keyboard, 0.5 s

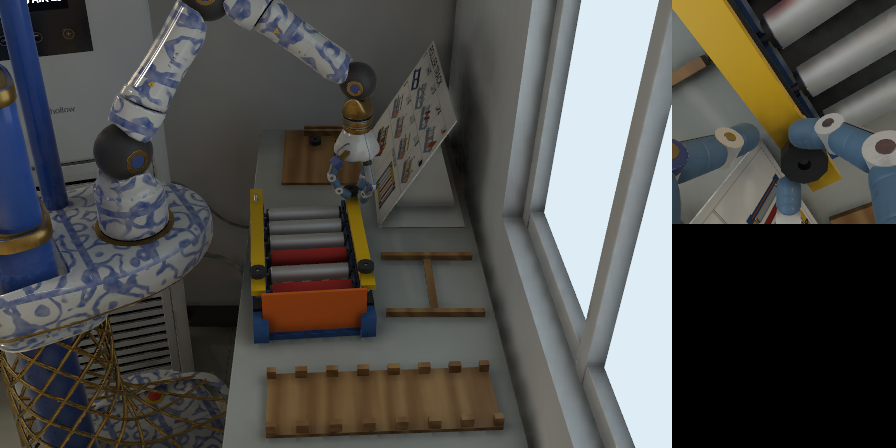R 47 954 1500, 0 100 0, -54 1 84, 35, tips 0 -27 146, 21 0 142, -23 17 146. Base. Camera 1071, 0 57 82, 100 0 0

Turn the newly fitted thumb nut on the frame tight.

> a9 r2 w7 z13 thumb 0 -1 0 index 10 10 4 middle -1 -1 0 B 0 0 0.1
